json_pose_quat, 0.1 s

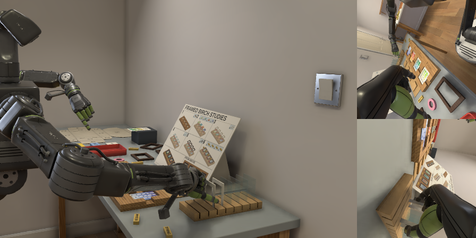R 559 -307 51, 87 4 -50, -4 100 1, 41, tips 15 8 125, 15 85 126, 6 44 74, -10 40 66, -21 39 60. L 318 333 172, 44 -2 -90, 8 100 1, 64, tips 15 7 124, 15 -100 125, 6 -44 75, -10 -40 66, -22 -39 59. Base. Camera 19 -1223 461, 42 89 -16, 91 -42 3
{"right": {"position": [0.559, -0.307, 0.051], "rotation": [0.500, -0.014, 0.866, 0.013], "gripper": 0.041, "thumb": [0.015, 0.008, 0.125], "index": [0.015, 0.085, 0.126], "middle": [0.006, 0.044, 0.074], "ring": [-0.010, 0.040, 0.066], "little": [-0.021, 0.039, 0.060]}, "left": {"position": [0.318, 0.333, 0.172], "rotation": [0.224, 0.038, 0.974, -0.004], "gripper": 0.064, "thumb": [0.015, 0.007, 0.124], "index": [0.015, -0.100, 0.125], "middle": [0.006, -0.044, 0.075], "ring": [-0.010, -0.040, 0.066], "little": [-0.022, -0.039, 0.059]}, "base": [0.000, 0.000, 0.000]}

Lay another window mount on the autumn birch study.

{"right": {"gripper": 0.026, "thumb": [0.015, 0.011, 0.125], "index": [0.015, 0.082, 0.126], "middle": [0.006, 0.044, 0.071], "ring": [-0.010, 0.040, 0.063], "little": [-0.021, 0.039, 0.057]}, "left": {"gripper": 0.063, "ring": [-0.010, -0.040, 0.067], "little": [-0.021, -0.039, 0.059]}}
